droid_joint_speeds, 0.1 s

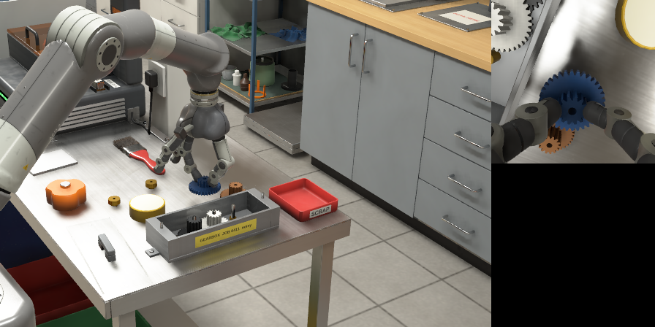R joints -7 41 17 75 -34 77 -105, 682 201 85, 0 0 -100, -33 94 0, 20, tips 0 -24 175, 30 106 171, 0 20 177, -30 106 171. Torso joints 742. Camera -233 -1142 919, 55 71 -44, 80 -60 2

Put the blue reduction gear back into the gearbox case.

[0.36, -0.19, 0.00, 0.19, 0.04, -0.01, -0.42, 0.97, 0.000, 0.000, 0.000, 0.000, 0.000, 0.000, 0.000, 0.000, 0.000, 0.000, -0.020, 0.013, 0.000]
